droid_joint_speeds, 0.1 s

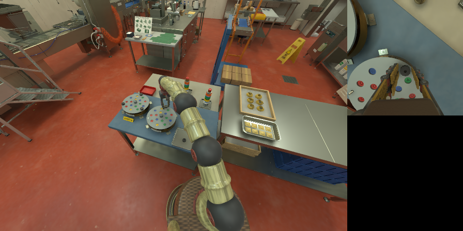R joints -18 58 12 44 0 65 -1, 811 247 948, 0 0 -100, 32 -95 0, 40. Torso joints 280. Camera 58 194 1764, 61 -2 -79, -2 -100 0

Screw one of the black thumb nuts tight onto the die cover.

[0.00, 0.02, -0.01, -0.01, 0.02, 0.01, -2.07, 0.70, 0.000]
